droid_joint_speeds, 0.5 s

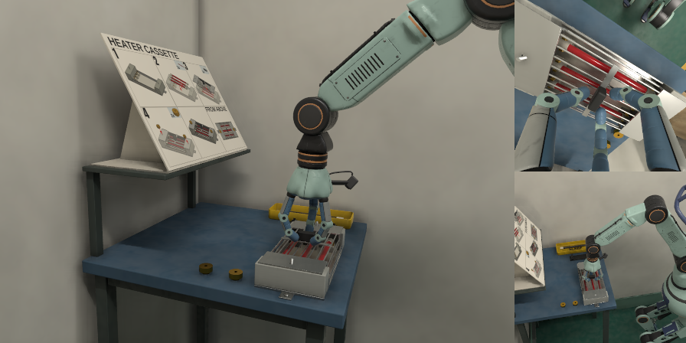R joints 1 15 105 -3 46 -95, 457 -22 69, 4 -4 -100, -9 99 -5, 33, tips 0 -26 147, 20 13 146, -20 12 146. Torso joints 155. Base. Camera 215 718 345, 43 -88 -18, -90 -44 3

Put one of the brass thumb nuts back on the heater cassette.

[-0.10, 0.07, -0.35, 0.09, 0.37, 0.38, 0.72, 0.000, -0.005, 0.000, 0.004, 0.001, 0.001, -0.004, 0.002, 0.001, 0.000, 0.000, 0.000, 0.000]
